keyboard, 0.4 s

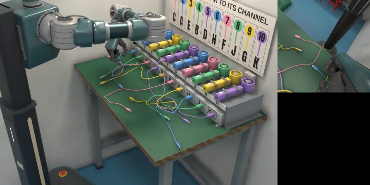R -81 760 1447, 37 93 6, -68 31 -66, 11, tips 17 29 106, 18 66 107, 6 44 74, -10 40 66, -21 38 59. Base. Camera 892, 0 55 83, 100 0 0

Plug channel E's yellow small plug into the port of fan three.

> a24 f30 s1 k2 e26 j3
